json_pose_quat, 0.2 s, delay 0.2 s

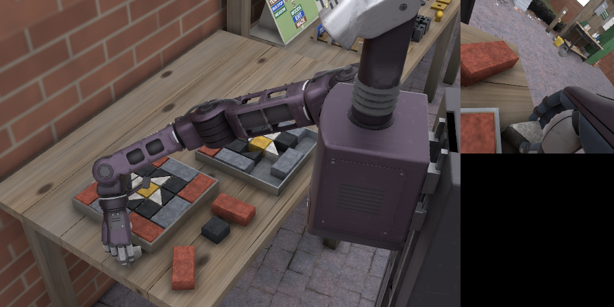R 519 -18 30, 0 0 -100, -44 90 0, 24, tips 13 20 104, 20 57 105, 5 56 105, -8 34 53, -18 34 48. Base. Camera 94 675 1002, 19 -73 -65, -97 -25 0
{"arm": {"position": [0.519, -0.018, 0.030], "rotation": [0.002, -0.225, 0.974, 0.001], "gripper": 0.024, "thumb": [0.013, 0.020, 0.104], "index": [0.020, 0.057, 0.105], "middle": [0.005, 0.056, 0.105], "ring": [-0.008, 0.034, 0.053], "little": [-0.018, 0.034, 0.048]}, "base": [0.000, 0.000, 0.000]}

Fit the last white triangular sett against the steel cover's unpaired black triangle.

{"arm": {"position": [0.520, -0.018, 0.040], "gripper": 0.009, "thumb": [0.014, 0.030, 0.102], "index": [0.020, 0.053, 0.104], "middle": [0.005, 0.051, 0.104], "ring": [-0.008, 0.034, 0.049], "little": [-0.018, 0.034, 0.044]}}
